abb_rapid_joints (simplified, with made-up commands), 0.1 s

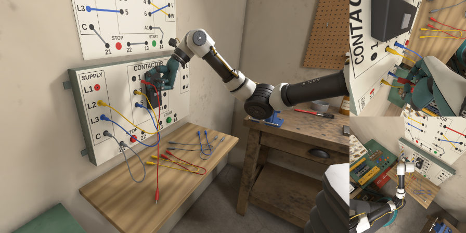R joints 42 43 95 59 -94 149, 601 -406 384, 81 56 -19, -4 -28 -96, 1, tips 17 35 106, 19 56 108, 7 45 63, -10 43 56, -22 42 51. Torso joints 448. Base. Camera 421 235 549, 11 -91 -41, -99 -11 -2
MoveAbsJ [41.9,42.9,95.0,59.0,-93.8,149.2], v10, fine, tool0;
g_MoveTo 0.6;
Set_thumb [17.1,35.0,106.3];
Set_index [18.6,56.4,108.3];
Set_middle [6.5,44.9,62.5];
Set_ring [-10.2,42.7,56.1];
Set_little [-21.8,41.9,50.8];
Set_torso [448.0];
Set_base [0.0,0.0,0.0];

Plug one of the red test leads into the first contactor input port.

MoveAbsJ [45.7,42.9,89.8,58.6,-98.6,153.2], v300, fine, tool0;
g_MoveTo 0.0;
Set_thumb [19.3,49.4,98.0];
Set_index [21.8,40.6,98.2];
Set_middle [6.5,44.1,63.1];
Set_ring [-10.5,42.2,55.9];
Set_little [-21.4,41.9,50.7];
Set_base [0.1,0.0,0.0];
